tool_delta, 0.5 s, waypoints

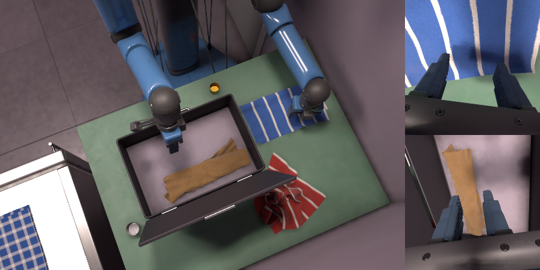R -92 1113 229, 0 96 -28, -38 27 89, 31. L 348 1283 375, 3 100 -2, 100 -3 -1, 63. Base. Camera 1339, 0 97 22, 100 0 0

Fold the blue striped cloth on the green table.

R380487502497500500503 L498526488497503547492 B500500500
